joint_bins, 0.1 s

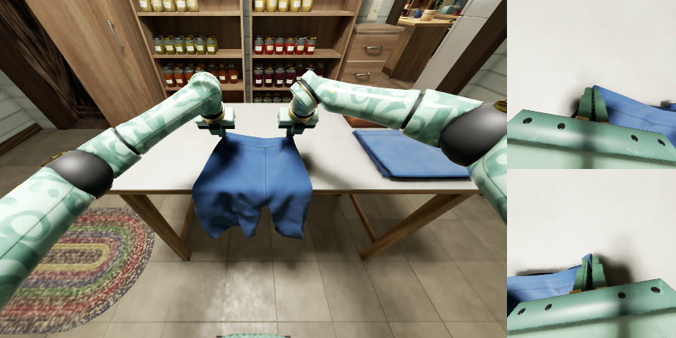R joints 107 23 -97 74 -132 80 33, 712 -132 91, 50 0 -87, 0 -100 0, 6. L joints 88 17 -64 73 79 -102 -101, 710 111 91, 50 -1 -87, 0 -100 2, 3. Torso joints 218. Base. Head 0 46. Camera 201 0 432, 70 0 -72, 0 -100 0

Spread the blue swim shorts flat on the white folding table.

128 128 128 128 128 128 128 10 128 128 128 128 128 128 128 0 128 131 128 128 128 128
